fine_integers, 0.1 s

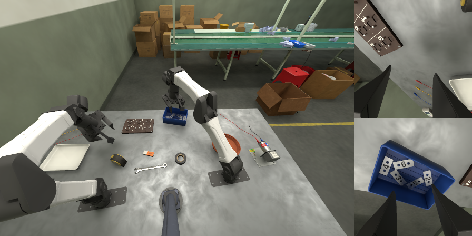R 469 -95 102, 11 7 -99, -33 94 3, 64. L 337 297 120, 45 2 -89, -57 78 -27, 75. Camera -82 -13 644, 66 -11 -74, -16 -99 0
46929,-9531,10213,-5102,29758,705,6400,33703,29693,11964,-8977,25365,-1915,7500

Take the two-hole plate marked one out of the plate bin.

46756,-9112,9577,-610,30607,1189,6400,33703,29690,11963,-8976,25365,-1915,7500
